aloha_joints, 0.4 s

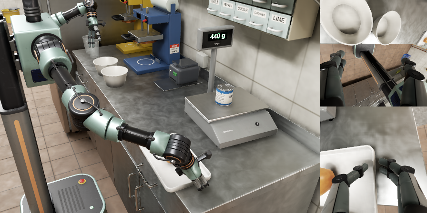R joints 7 71 44 102 -68 45, 437 -737 26, 50 16 -85, -5 -98 -21, 24, tips 0 -21 145, 12 20 146, -12 20 146. L joints 19 73 107 -68 107 -54, 392 365 223, -11 -51 -85, 14 -86 49, 126, tips 0 75 145, 12 -74 147, -12 -74 147. Torso joints 685. Camera -35 -1370 761, 39 78 -49, 89 -45 0
[0.332, 1.273, 1.866, -1.184, 1.866, -0.948, 1.00, 0.000, 0.075, 0.145, 0.012, -0.074, 0.147, -0.012, -0.074, 0.147, 0.114, 1.238, 0.771, 1.776, -1.178, 0.778, 0.19, 0.000, -0.021, 0.145, 0.012, 0.020, 0.146, -0.012, 0.020, 0.146, 0.685]

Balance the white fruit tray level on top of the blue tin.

[0.333, 1.273, 1.866, -1.184, 1.866, -0.948, 0.77, 0.000, 0.058, 0.145, 0.012, -0.054, 0.147, -0.012, -0.054, 0.147, 0.116, 1.237, 0.769, 1.775, -1.179, 0.777, 0.08, 0.000, -0.012, 0.146, 0.012, 0.013, 0.146, -0.012, 0.013, 0.146, 0.684]
